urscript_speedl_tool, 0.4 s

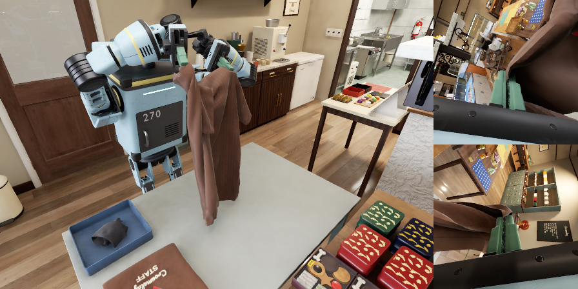R -89 147 673, 26 32 -91, 10 -95 -31, 2. L 46 211 877, 48 29 -83, -40 91 9, 3. Base. Camera 1649, 0 51 86, 100 0 0

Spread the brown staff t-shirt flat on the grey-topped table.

speedl(in_tool([-0.013, -0.034, -0.015, 0.09, 0.26, -0.10]), a=5) # right
rq_move(255) # right
speedl(in_tool([-0.098, -0.100, 0.017, -0.15, -0.30, 0.39]), a=5) # left
rq_move(255) # left
set_base([0.000, 0.000, 0.000])
